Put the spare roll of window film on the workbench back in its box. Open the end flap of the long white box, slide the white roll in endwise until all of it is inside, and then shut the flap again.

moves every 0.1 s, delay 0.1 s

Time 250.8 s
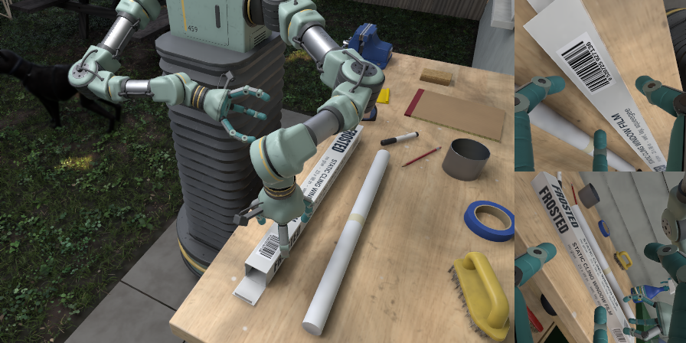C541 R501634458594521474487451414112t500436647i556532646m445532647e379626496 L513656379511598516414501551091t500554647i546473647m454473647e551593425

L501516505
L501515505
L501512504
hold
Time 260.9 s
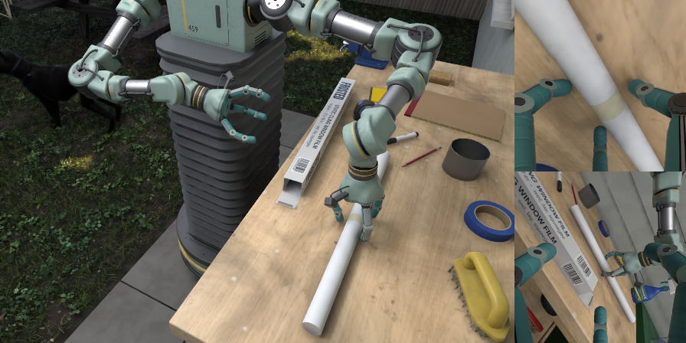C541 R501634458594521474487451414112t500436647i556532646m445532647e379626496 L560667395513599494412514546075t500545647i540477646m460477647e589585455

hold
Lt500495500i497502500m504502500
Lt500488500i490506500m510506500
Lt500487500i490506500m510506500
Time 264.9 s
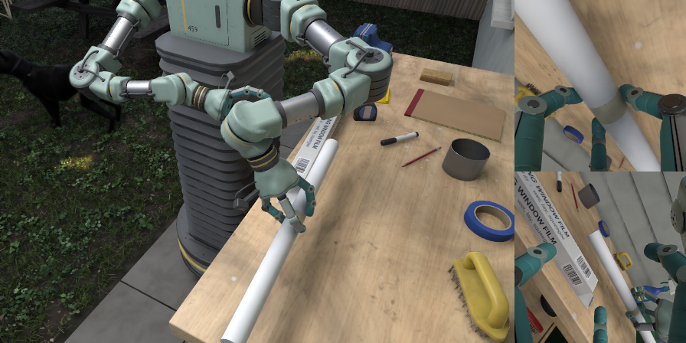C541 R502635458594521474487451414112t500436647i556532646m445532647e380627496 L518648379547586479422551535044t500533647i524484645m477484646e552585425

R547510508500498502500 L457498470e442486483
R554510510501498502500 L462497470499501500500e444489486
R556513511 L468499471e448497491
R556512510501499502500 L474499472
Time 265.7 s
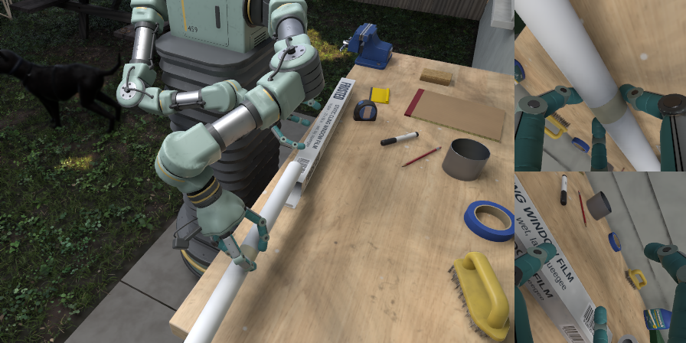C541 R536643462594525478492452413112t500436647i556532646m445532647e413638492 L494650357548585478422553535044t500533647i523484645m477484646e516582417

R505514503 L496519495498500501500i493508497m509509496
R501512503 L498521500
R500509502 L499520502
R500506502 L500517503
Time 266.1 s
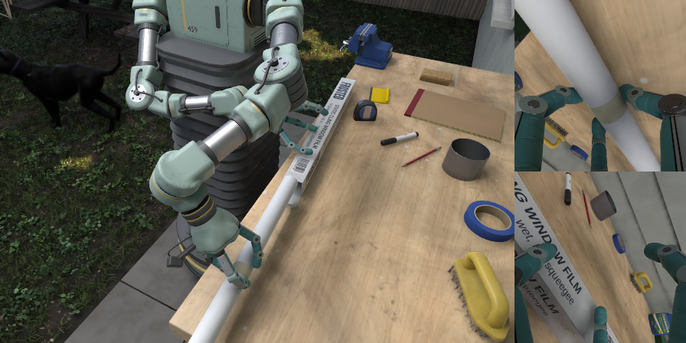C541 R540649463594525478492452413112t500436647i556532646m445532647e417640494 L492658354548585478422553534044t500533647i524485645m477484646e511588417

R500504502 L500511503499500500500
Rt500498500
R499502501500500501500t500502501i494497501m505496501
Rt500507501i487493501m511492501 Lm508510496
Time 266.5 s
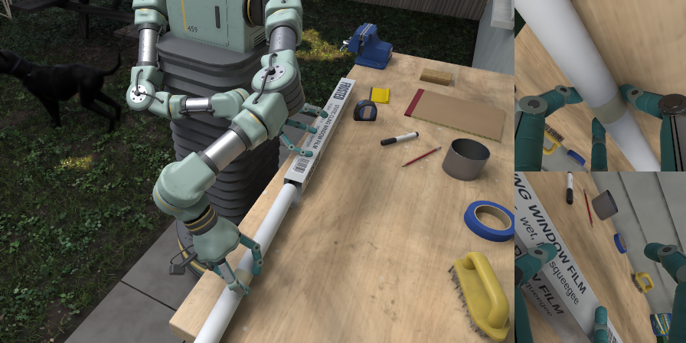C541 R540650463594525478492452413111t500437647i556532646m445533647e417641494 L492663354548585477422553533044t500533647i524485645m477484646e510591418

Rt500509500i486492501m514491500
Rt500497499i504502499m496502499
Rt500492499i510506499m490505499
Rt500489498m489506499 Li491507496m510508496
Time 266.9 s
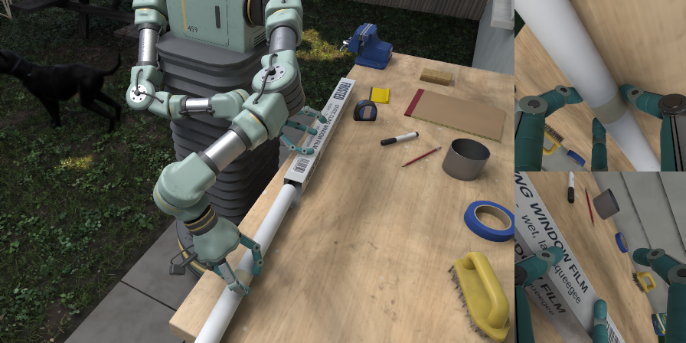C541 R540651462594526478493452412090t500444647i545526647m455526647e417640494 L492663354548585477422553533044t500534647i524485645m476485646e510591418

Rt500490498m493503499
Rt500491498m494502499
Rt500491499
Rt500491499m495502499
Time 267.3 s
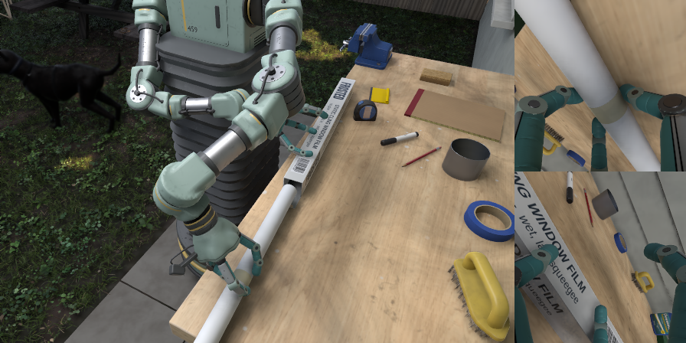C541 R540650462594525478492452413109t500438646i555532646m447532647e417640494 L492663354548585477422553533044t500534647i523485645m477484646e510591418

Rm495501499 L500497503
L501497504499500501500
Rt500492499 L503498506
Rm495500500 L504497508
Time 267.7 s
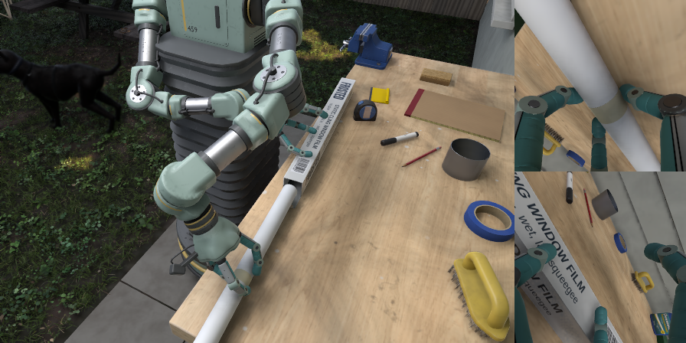C541 R540650462594525478492452413112t500437646i555532646m445533646e417640494 L492664354547585476422553533043t500534647i523485645m477484645e510591418

Rt500492500 L504497510e505494499
L504497511
Rm496499500 L504497512
L505497512
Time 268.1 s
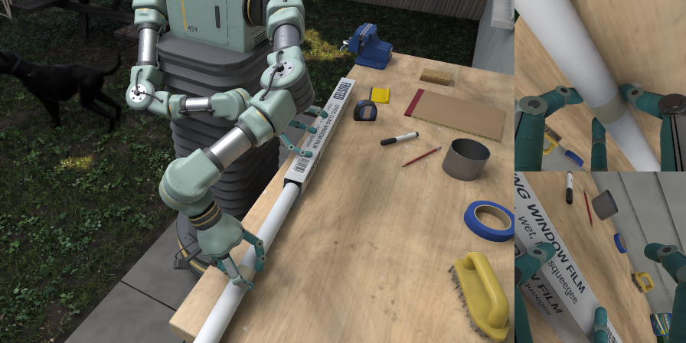C541 R540650463594525478492452412114t500435647i555532646m444533647e417640494 L494664357547585476422553533043t500534647i523485645m477484645e514589417

Rm497498500 L504497511
Rt500495499
Rm498498500
Rt500496499m498497499
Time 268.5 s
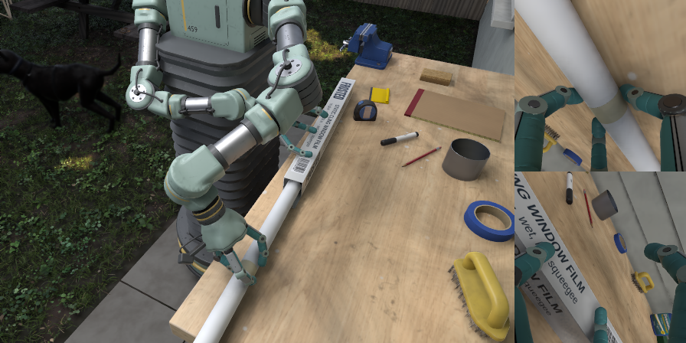C541 R540650463594525478492452412114t500434647i555532646m444534647e417640494 L495664360547585476422553533043t500534647i523485645m477484645e518588417

hold
Li492507497m509510496
Rt500497499m498497500
hold
Rm498496500 L500497502
Rt500498500
hold
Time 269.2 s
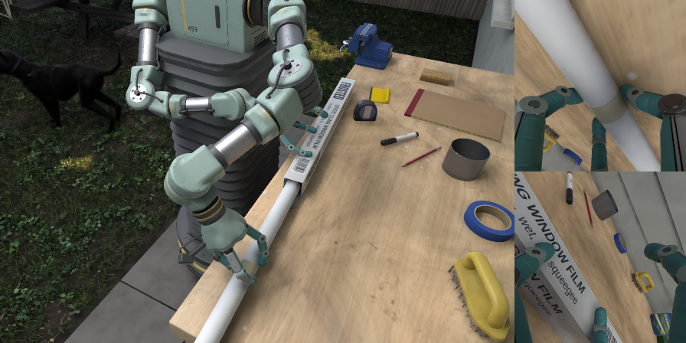C541 R540650463594525478492452412113t500435646i555532646m444533646e417640494 L495664360547585476422553533043t500534647i523485645m477485646e518588417

hold
Rm499496501 L503498508500500501500
Rt500499500 L506498515501500502500
L512498527502500505500
L516498536504500507500m510508496
L520499542505500508500
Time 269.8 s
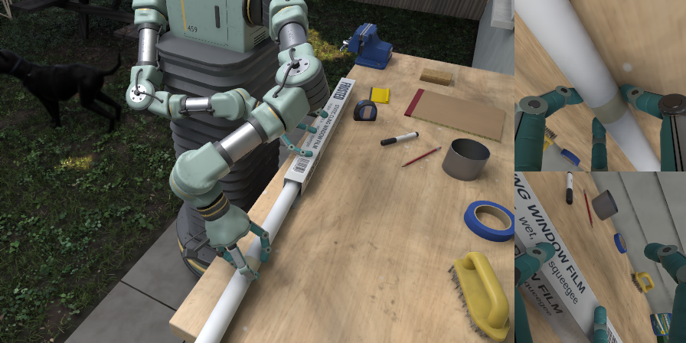C541 R540650463594525478492452412113t500435646i555532646m445532647e417640494 L497664364545586477420550534043t500534647i523485645m477485646e523587418

Rt500499500 L520499544505500509500
L520499544505500509500
Rt500499500 L520500544506500510500
L520500544506500511500
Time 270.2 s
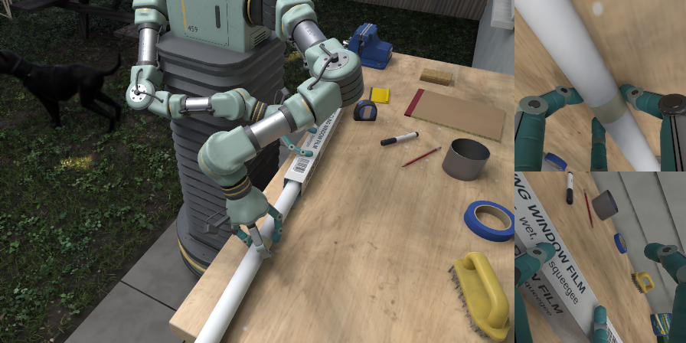C541 R540650463594525478492452412112t500435646i555532646m445532647e417640494 L504665379535592482416540536043t500534647i523485645m477484646e542586421

Rt500500501m497497499 L520500544506500512500
L519500542506500511500
L518500540506500511500
Rt500499500 L516500535505500509500
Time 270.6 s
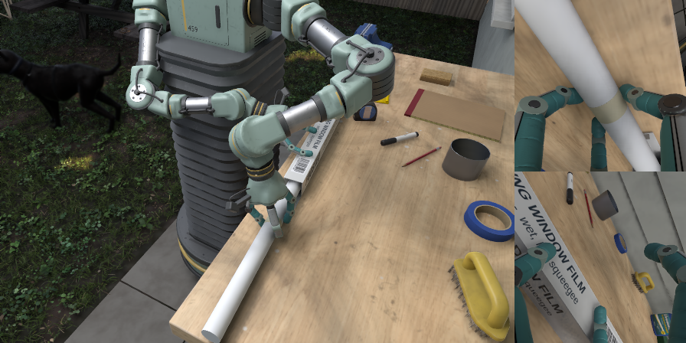C541 R540650463594525478493452412111t500436647i555532646m445532647e417640494 L511666394522597488411525539043t500533647i523485645m477484646e559586428

R499502501 L514499530505500508500
Rt500499499m496497500 L511499525504500506500
L508499519503500505500
L504499513i491507496m509510496
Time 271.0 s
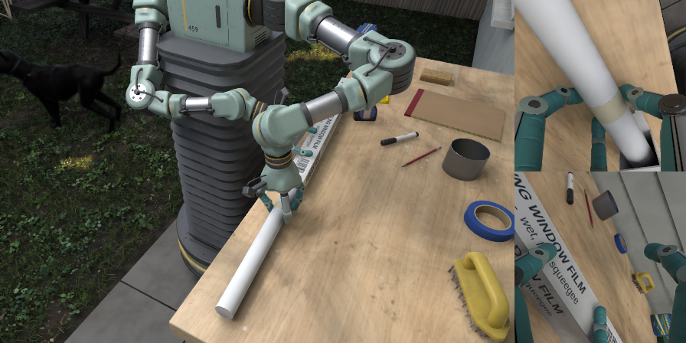C541 R540650463594525478493452413111t500436647i555532646m445531646e416640494 L516667405512599494409514540043t500533647i523485645m477484646e570586435

Rm496498500
L500497502500500501500
hold
hold
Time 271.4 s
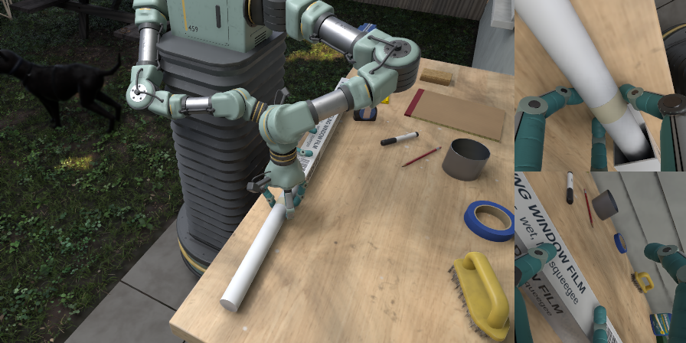C541 R540650463594525478492452413111t500436647i555532646m445531647e417640494 L517667408510599496409511540043t500533647i523484645m477484646e573586437

L500498501t500489497i494505498m507507497
Rm495499499 Lt500496499i498502499m502503499
Lt500501500i501500500m499500500
Rt500498500 Lt500502500i502499500m498499500
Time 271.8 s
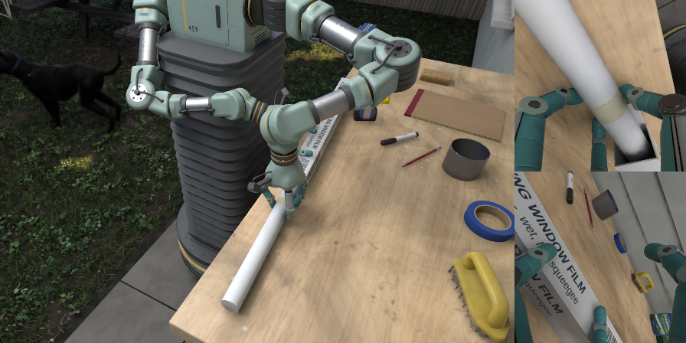C541 R540650463594525478492452413111t500436647i555532646m445531647e417640494 L518667408509599496409510540044t500534647i523484645m477484646e573586438

Lt500503500i503499500m497499500
Lt500504500i504498500m497498500
Rm494499500 Lt500511499i513494500m486494500
Lt500508500i513495501
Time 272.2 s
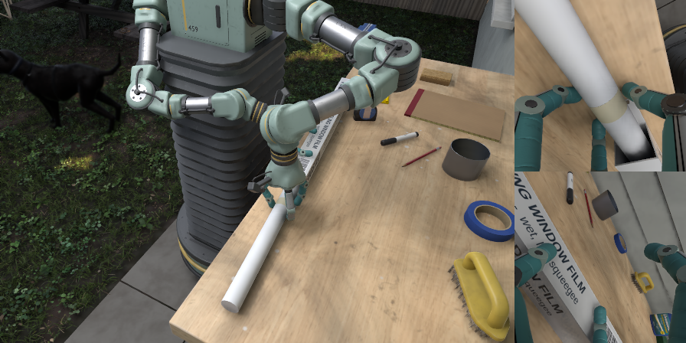C541 R540650463594525478492452413111t500436647i555532646m445531647e416640494 L518667408509599496409510540052t500538647i526482646m473482646e573586438

hold
Rm494500499 Lt500501500
Li503499500
Rt500497499 L499493501
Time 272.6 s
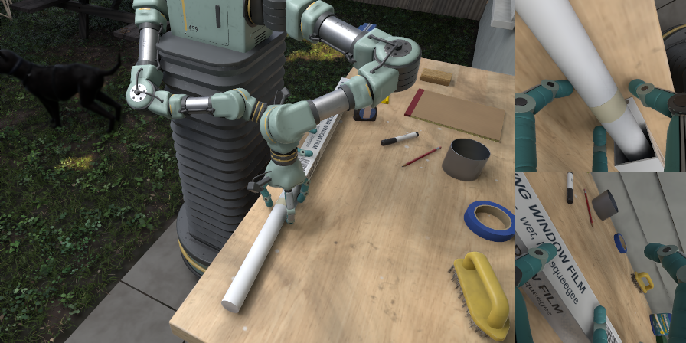C541 R540650463594525478492452413111t500437647i555532646m445531647e417640494 L518667408509599496409510540074t500545647i538478646m461477646e573586438

L497486500
L495474498499500500500
Rt500497500 L493467494498500499500
L490467484495498499500
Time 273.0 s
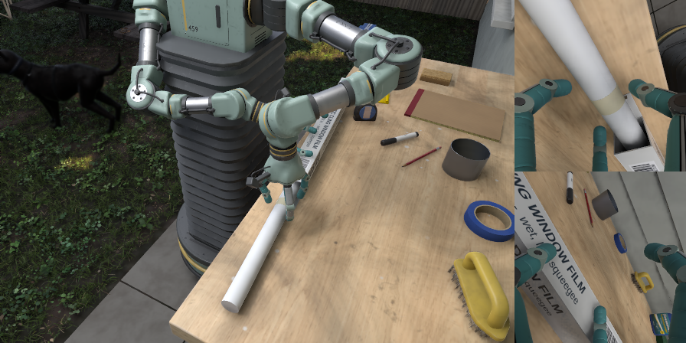C541 R540650463594525478492452413111t500436646i555532646m445531647e417640494 L517662407509599495409510540075t500546647i539477646m461477646e573585438

L487473473491497498500
Rm493501499 L485482461486495498500
L483489452483494497500
L482493447480493497500
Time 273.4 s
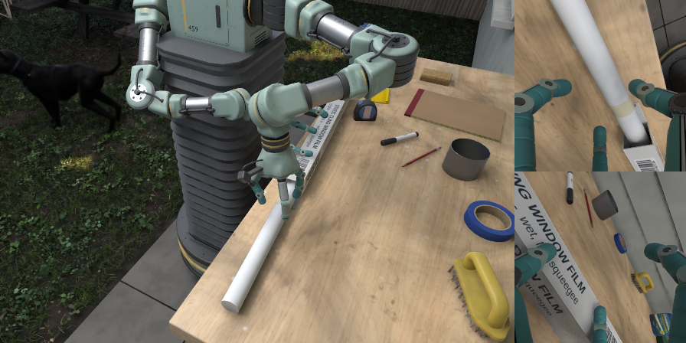C541 R540650463594525478492452413111t500436647i555532646m445531647e416640494 L512653396512598484408517535075t500546647i539477646m461477646e569582435

L481495445479493497500
L481495446479493497500
L482496446479493496500
L482496446479493496500
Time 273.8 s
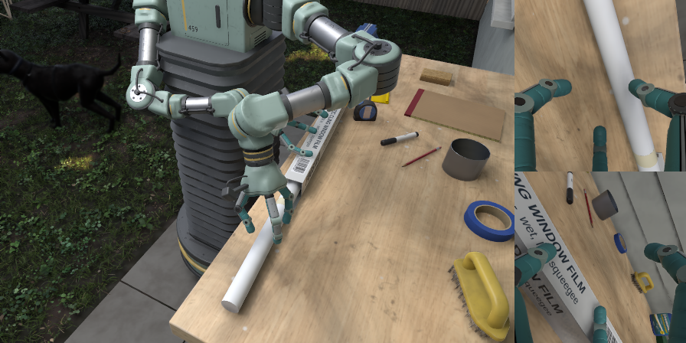C541 R540650463594525478492452413111t500436647i555532646m445532647e417640494 L506651376518591462406527521075t500546647i539477646m461477646e559583428

Rt500496500 L482496446479494496500e460506483
L482496446480494497500e458500484
L482497447480494497500e453494484
Rm493501498 L483501452484495498500e452494486
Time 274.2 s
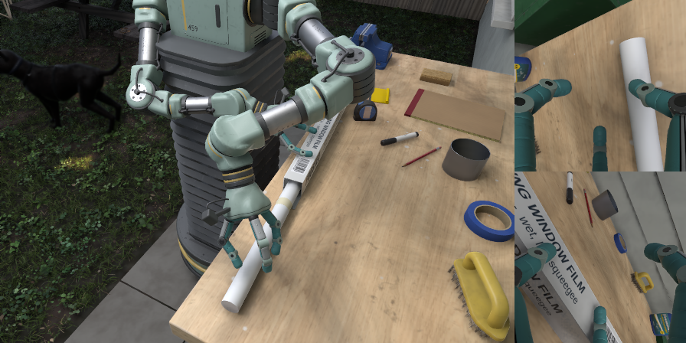C541 R540650463594525478492452413112t500436647i555532646m444532647e417640494 L499650355525578443406534505075t500546647i539477646m461477646e546585422

L485507460488497498500e455500489
L488513469e462504493
L491519478e467510495
Rm494500499 L494518488499500500500
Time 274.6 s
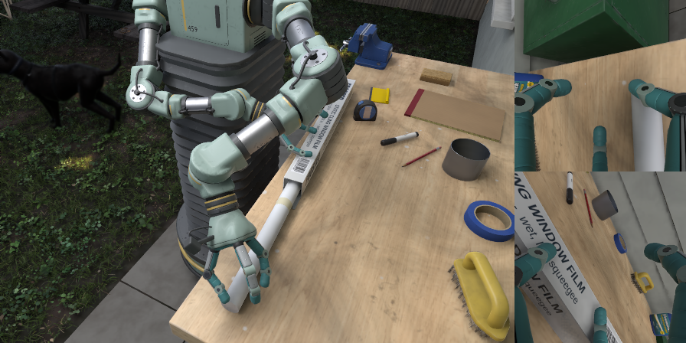C541 R540650463594525478492452413113t500436647i555532646m444533646e417640494 L494654340529569434407537497075t500546647i539477646m461477646e530583418

L497516496
L500510500
Rt500497499m495500500
L500499502
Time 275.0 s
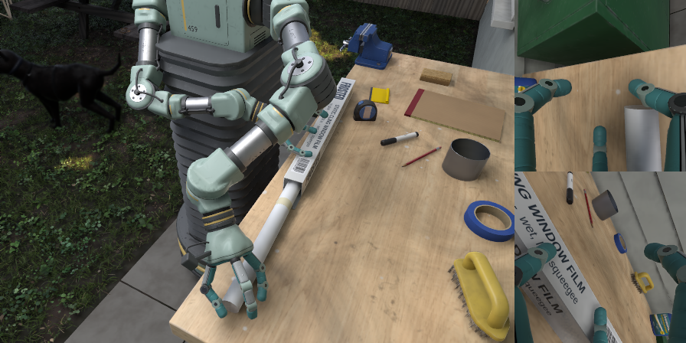C541 R540650463594525478493452413113t500436647i555532646m444533646e417640494 L493659338529569434407537497075t500546647i539477646m461477646e524587418

Rm495499500
hold
L500499502
L501502503
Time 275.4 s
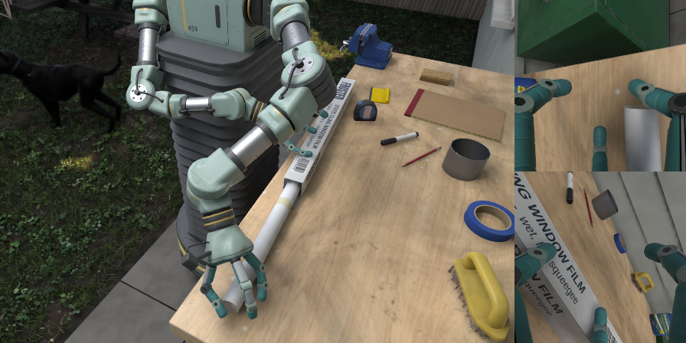C541 R540650463594525478492452413113t500436646i555532646m444533646e417640494 L493659338529569434407537497075t500546647i539477646m461477646e525587418

Rm496498500 L502505506
L504506509
L506505512
Rm496497500 L507502515
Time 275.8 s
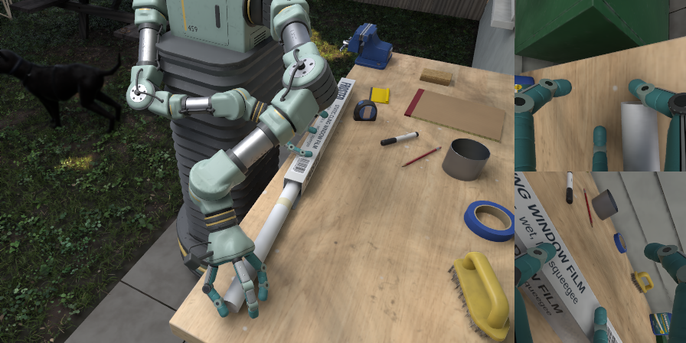C541 R540650463594525477492452413113t500436646i555532646m444533647e417640494 L494662340529569434407537497075t500546647i539477646m461477646e525588418

Rt500497500 L508500518501499500500
L510499525504498499500
Rm496497499 L513498532507497499500
L516497539509497498500
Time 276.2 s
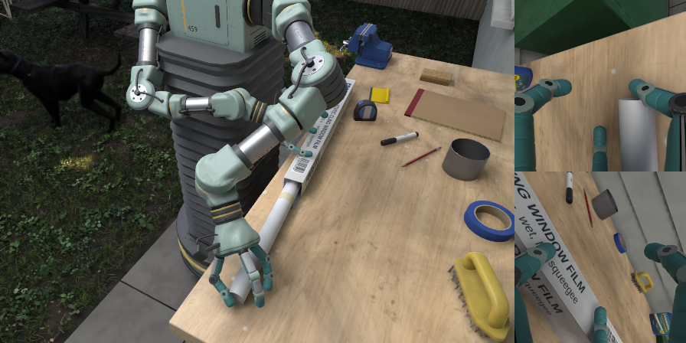C541 R540650463594525477492452413113t500436647i555532646m444533647e417640494 L496662345530570435407537497075t500546647i539477646m461477646e530586418

Rm497497499 L517496542510497498500
Rt500498500 L518497543510497498500
L518496543510496498500
L518497543511496498500t500499499
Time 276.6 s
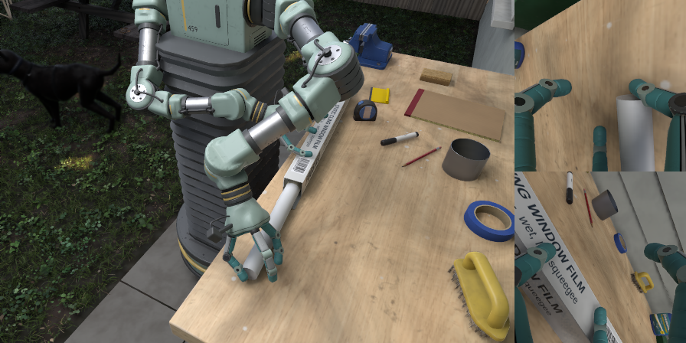C541 R540650463594525478492452413113t500436647i555532646m444533646e417640494 L503662359534576444408539497075t500546647i539477646m461477646e537582420

L517496543511496498500
Rm497496500 L517496543512496498500
L518497543513497497500t500499500
L518497543514497496500
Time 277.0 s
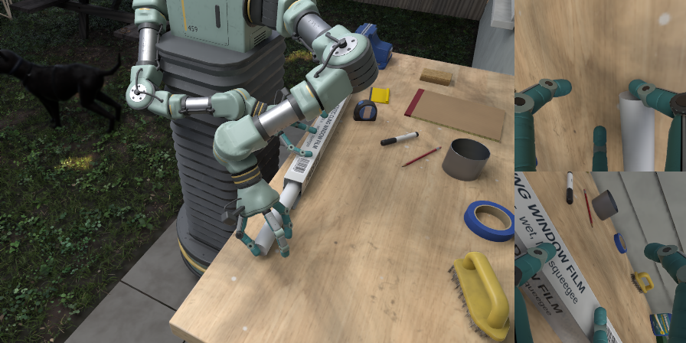C541 R540650463594525478492452413113t500436647i555532646m444533646e417640494 L510661376538582459409542498075t500546646i539477646m461477646e544578422

Rm498496500 L518497542515498496500
L518497542516498496500
L519497542517498495500
L519497542517498495500
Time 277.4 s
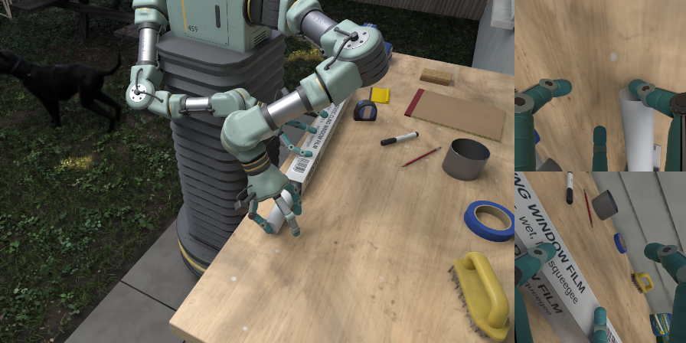C541 R540650463594525478492452413113t500436647i555532646m444532646e417640494 L517661391544587475411546504075t500546646i539477646m461477646e550576424

Rt500498499 L518497541517498495500
L518497541517498495500
L518497541517498495500
Rm498496501 L516497537514499496500
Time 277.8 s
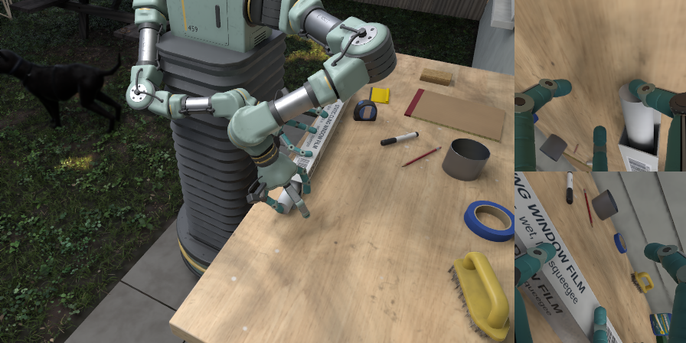C541 R540650463594525478492452413112t500436646i555532646m444532646e417640494 L524661406549587495414550512075t500546646i539477646m461477646e553575425

L513498532511499498500
Rt500499500 L511498527t500499501
L509498523503500499500
L509498521
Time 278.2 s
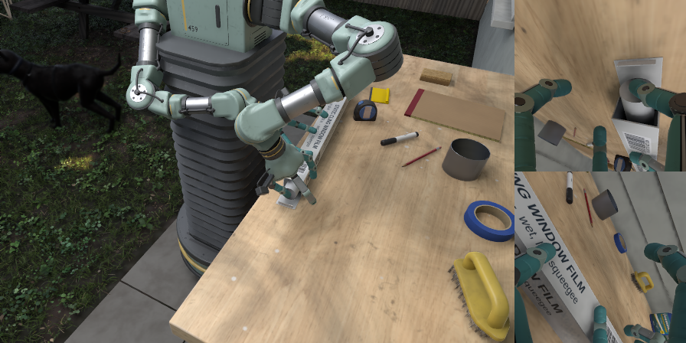C541 R540650463594525478492452413112t500436646i555532646m445532647e417640494 L529660417552585505415550517075t500546647i539477646m461477646e557575427

Rm497497499 L508498519t500498500
L505499514
Rt500499501 L502499507
L497498497499500501500
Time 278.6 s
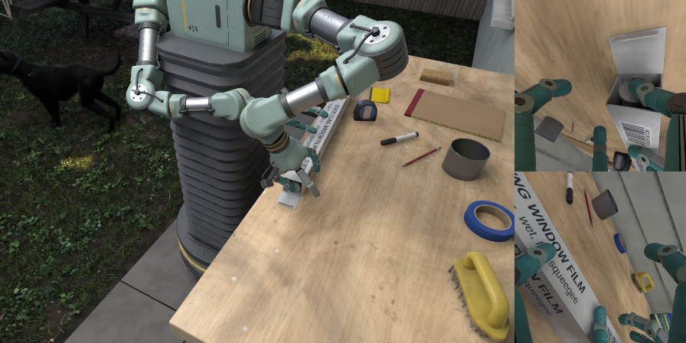C541 R540650463594525478492452413111t500436646i555532646m445531647e417640494 L531660423553585506416551518075t500545647i539477646m461477646e560575429

L494498489497501502500t500499499
Rm496498500 L490498480494502502500
Rt500498500 L488499475493502503500t500501499
L487499472492502503500t500501500
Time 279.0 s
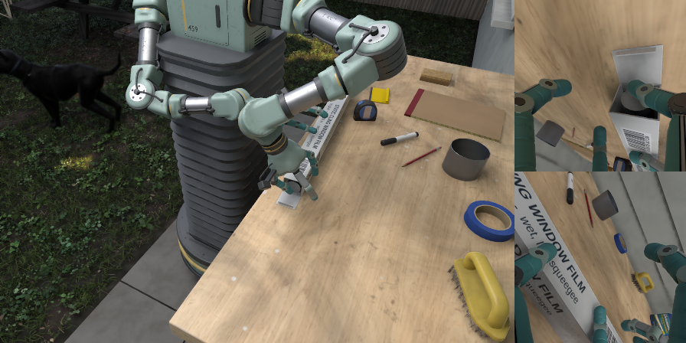C541 R540650463594525478493452413111t500436647i555532646m445531647e416640494 L529660418551586502415550517074t500544646i539477646m461477646e560575428

L488499474493502503500
Rt500498499m496498499 L490498479494502502500
L493498485495501502500
Rm495499499
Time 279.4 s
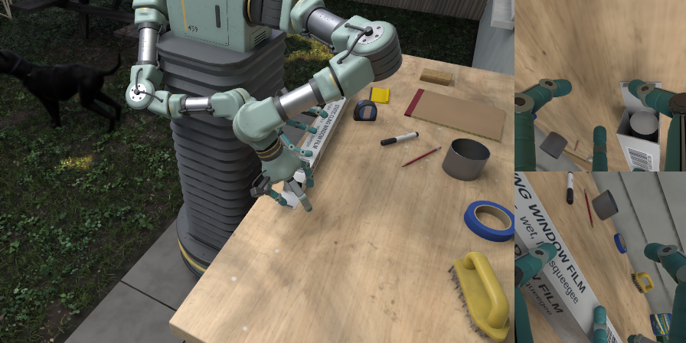C541 R540650463594525478493452413111t500436647i555532646m445531647e416640494 L525660409548587494414548515075t500545646i539477646m461477646e557575427

hold
hold
hold
Rt500497500 L500502502
L500505502
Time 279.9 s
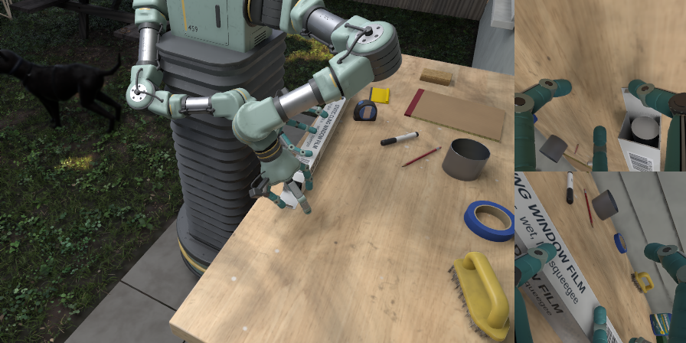C541 R540650463594525478492452413111t500436646i555532646m445531646e417640494 L524660407547588492413548514075t500545647i539477646m461477646e556575427

L501509503
L501509504
Rm494500500 L502507506
L503502508
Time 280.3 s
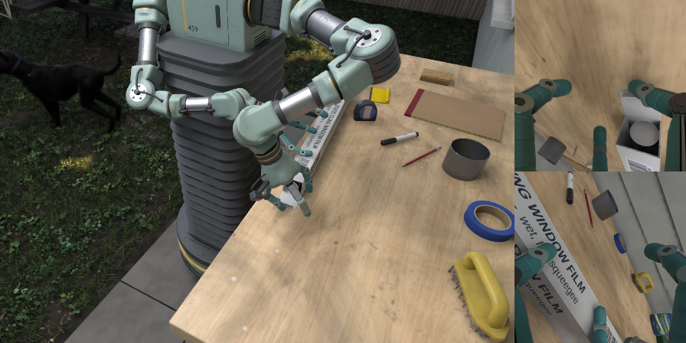C541 R540650463594525478492452413111t500436647i555532646m445531646e417640494 L525663408547588492413548514075t500545647i539477646m461477646e556576426

L504499510
L504498510t500501500
Rm494500499 L504494509
L503489507
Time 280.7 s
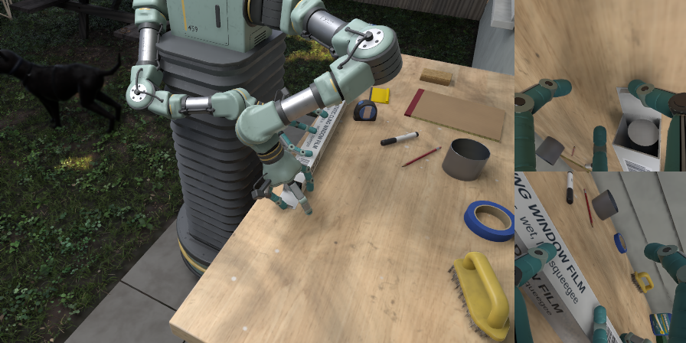C541 R540650463594525478492452413111t500436647i555532646m445531647e417640494 L526664411547588492413548514075t500545647i539477646m461477646e558577427

L503486509
L503485511501501499500
L504485512
Rm494501498 L505486513
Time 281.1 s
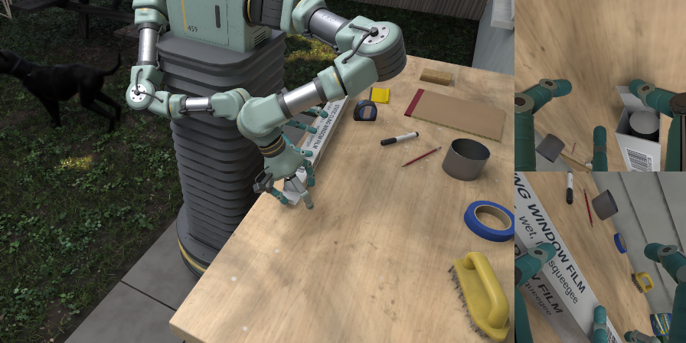C541 R540650463594525478492452413112t500436647i555532646m445531647e417640494 L526660412547588491413548513075t500546646i539477646m461477646e560575428

Rm493501498 L506488514
L506489514
L506490514t500501501
L506492512
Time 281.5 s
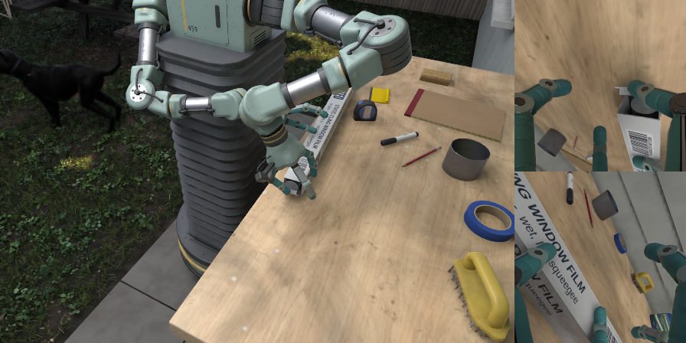C541 R540650463594525478492452413112t500436647i555532646m445532646e417640494 L528655415547588491413547513074t500544646i539477646m461477646e563572430

Rt500497499 L502496505t500502501
L499500497
L498506496
R499502501m494500500 L500509500
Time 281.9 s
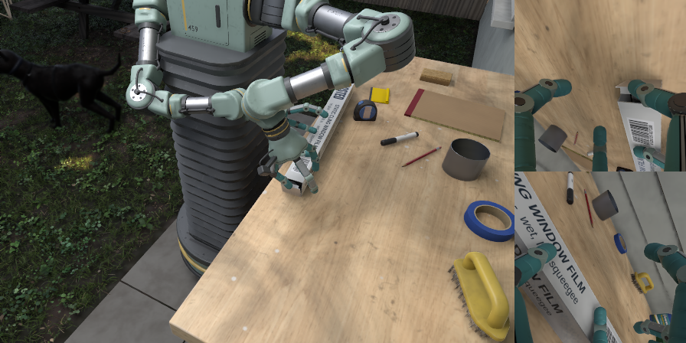C541 R540650463594525478493452413112t500436646i555532646m444532646e417640494 L529654417547588492413548514075t500545647i539477646m461477646e564572431

L503508508t500502500
Rt500497500 L507506515
L510503520t500505501
Rm494500499 L512503521t500508502
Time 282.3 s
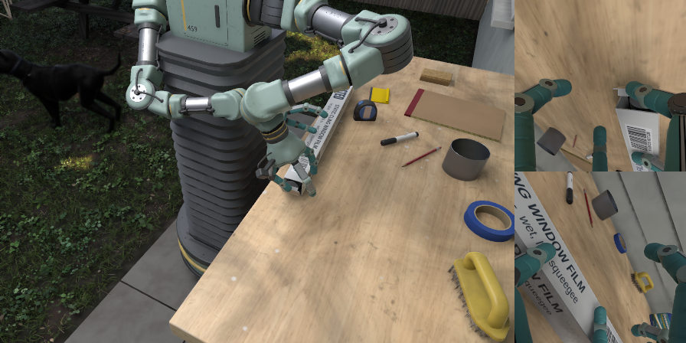C541 R540650463594525478492452413112t500436646i555532646m444532647e417640494 L528655417546588491413547513072t500541645i539477646m461477646e564573431

L511504516t500511503
Rm495500499 L506503506t500507502
L498496497t500501500
Rm496499499 L495494491
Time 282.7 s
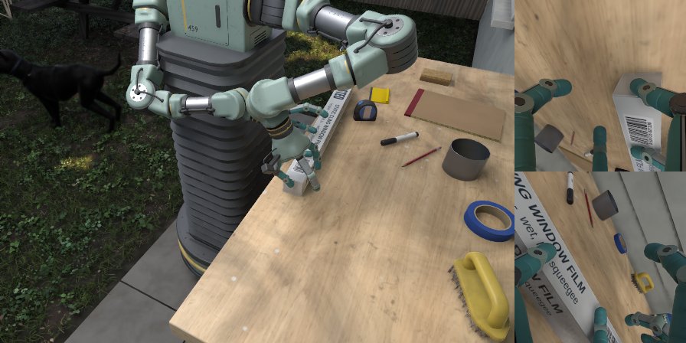C541 R540650463594526478493452413113t500436646i555532646m444533647e417640494 L531656422546588491413547514076t500548647i540477646m461477646e566573433

L494492488t500499500
Rm496498499 L494491489t500498500
Rm496498500 L496494493
hold
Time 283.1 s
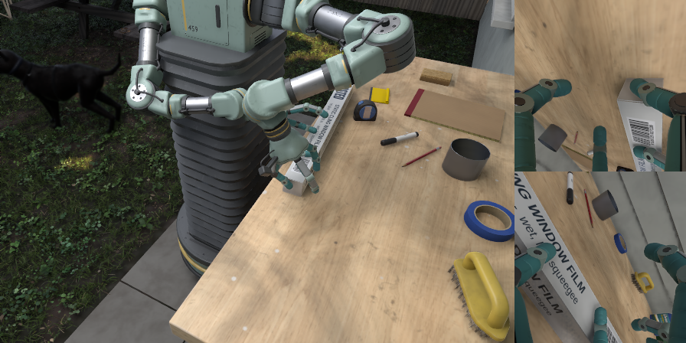C541 R540650463594525478493452413113t500436646i555532646m444533646e417640494 L529654418548588492414548514076t500547647i540477646m461477646e564572431

Rt500498500 L499498500
hold
Rm497497500
R499501501 Lt500504499i504498500m496498500
R499496501 L499495502501500502500t500508499i507496500m492496500
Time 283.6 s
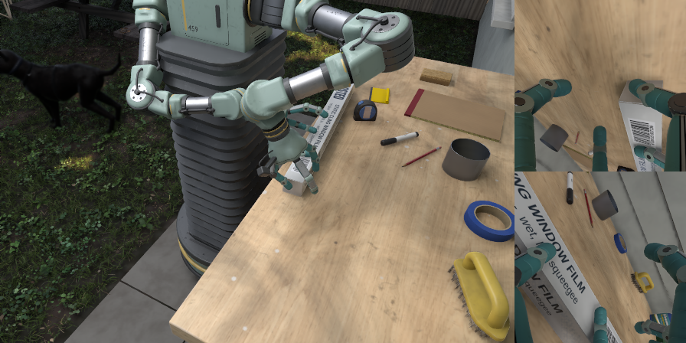C541 R540650463594525478492452413113t500436647i555532646m444533647e417640494 L529653417548588492414548514075t500546647i540477646m461477646e564572431

R498489501t500493500i504502500m493500499 L499490502503501503500
R493480502t500488500i508504500m488503499 L498484504505503506500
R484473502500501501500t500493500i507504500m492505499 L498480506506504508500
R468474502500501502500t500498500m498504500 L498480510508505510500
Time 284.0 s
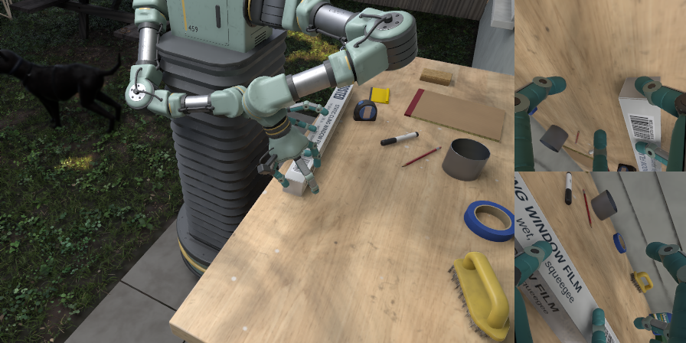C541 R539647463594526478493452413123t500429647i559534647m438532646e416639493 L529651417544589494412545517090t500553646i546473646m454473646e566571432

R453478502500502503500m502502501 L500482515508505511500
R443481501501503504500 L502486521509506511500
R439481501501503504500 L505491525509506510500
R439481501501503504500m501500500 L508496529509505510500
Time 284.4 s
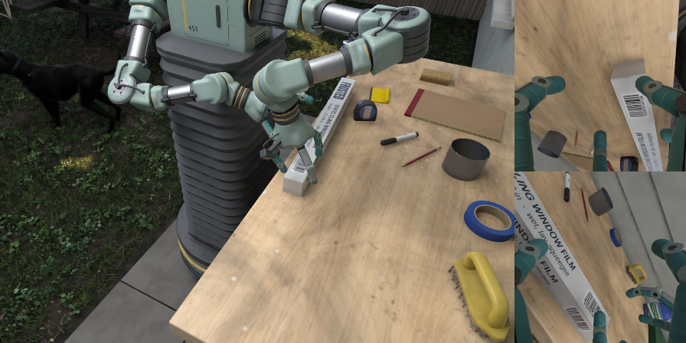C541 R525639463592529476492452412130t500427647i563536647m436536647e403635492 L528645422532595501409531527091t500554646i546473646m453473646e575571439

R439482501501503504500 L509500532508504510500
R442482501501503504500 L510503535508504509500
R446483502501502504500 L510505535507504509500
R458486502501502503500 L510506534507504508500
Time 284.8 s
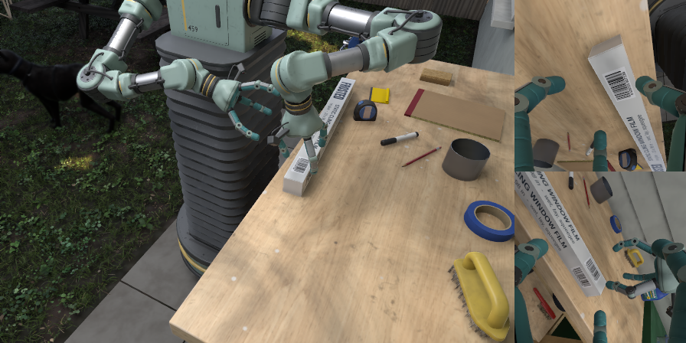C541 R503633462590535472491453412130t500427647i563536647m437536647e383626494 L531645433521597509408516535091t500554646i546473646m453473646e585576449

R471491501 L509505531506504507500
R486495501 L508504525505503506500
L506503519504502504500
L503501511503501503500
